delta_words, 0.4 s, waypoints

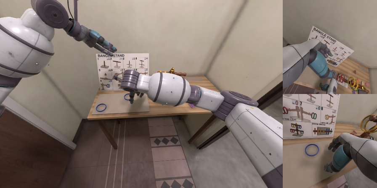R -38 479 456, -18 98 2, 58 9 81, 67, tips 21 14 154, 34 102 155, 9 102 154. L -163 189 542, 81 58 9, 42 -47 -78, 68, tips 22 -14 153, 33 -103 154, 9 -102 155. Base. Camera 554, 0 70 72, 100 0 0

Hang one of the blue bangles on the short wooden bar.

R left 62 up 26 away 65 tipnear 1 ccw 2 tipright 11 open 1t500500500i500500500m500500500 L right 0 tipaway 0 close 1t500500500i500500500m500500500
